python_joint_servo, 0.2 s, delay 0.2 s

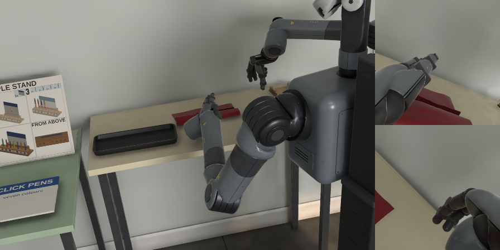R joints 78 53 -66 89 -124 70 -120, 651 -79 908, 7 -1 -100, 100 -5 7, 62, tips 17 7 123, 27 86 125, 6 86 124, -13 40 67. L joints 15 21 -15 99 61 -37 32, 649 71 820, 15 -90 -41, -98 -9 -16, 28, tips 58 -104 74, 33 -142 96, 6 -153 101, -22 -144 97. Torso joints 546. Base. Camera -762 717 1622, 83 -29 -48, -38 -92 -11
right.servo_j([1.369, 0.926, -1.161, 1.556, -2.165, 1.226, -2.100])
right.gripper.move(0.062)
right.move_thumb(0.017, 0.007, 0.123)
right.move_index(0.027, 0.086, 0.125)
right.move_middle(0.006, 0.086, 0.124)
right.move_ring(-0.013, 0.040, 0.067)
left.servo_j([0.257, 0.359, -0.253, 1.724, 1.060, -0.639, 0.551])
left.gripper.move(0.028)
left.move_thumb(0.058, -0.104, 0.074)
left.move_index(0.033, -0.142, 0.096)
left.move_middle(0.006, -0.153, 0.101)
left.move_ring(-0.022, -0.144, 0.097)
torso.move(0.546)
base.move(0.000, 0.000, 0.000)

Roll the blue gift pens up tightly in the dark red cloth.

right.servo_j([1.370, 0.928, -1.160, 1.560, -2.164, 1.228, -2.099])
right.move_index(0.027, 0.085, 0.124)
right.move_middle(0.006, 0.087, 0.124)
right.move_ring(-0.013, 0.040, 0.066)
left.servo_j([0.274, 0.359, -0.244, 1.748, 1.028, -0.672, 0.616])
left.move_thumb(0.058, -0.103, 0.074)
left.move_index(0.034, -0.142, 0.096)
left.move_ring(-0.022, -0.143, 0.098)
